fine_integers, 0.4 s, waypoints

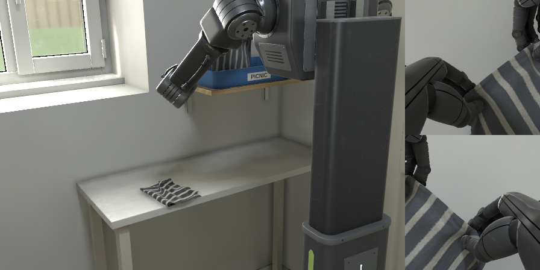R 576 -124 1293, 58 35 -73, 68 27 68, 0, tips 15 38 102, 18 50 105, 3 51 106, -11 47 101, -23 45 92. L 565 -14 1292, 64 -22 -73, -72 17 -68, 0, tips 15 -39 101, 18 -51 105, 4 -50 105, -11 -45 102, -23 -47 92. Base. Camera -850 758 1420, 86 -42 -29, -44 -90 -3
57641,-12435,129254,14450,22310,9401,13,1522,3812,10178,1776,5049,10539,270,5120,10557,-1061,4710,10082,-2284,4517,9209,56466,-1362,129248,-15904,20597,-8541,0,1497,-3879,10138,1843,-5130,10532,369,-4955,10470,-1089,-4502,10230,-2318,-4703,9177,0,0,0

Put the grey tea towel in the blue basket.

66433,-11492,122077,15999,24407,6232,0,1490,5064,9626,1695,3739,10034,316,4429,10239,-1060,4693,10074,-2276,4513,9209,65260,-467,121799,-17652,22645,-5597,0,1471,-5307,9492,1738,-3823,10131,368,-4357,10273,-1089,-4402,10230,-2324,-4508,9176,0,2,0
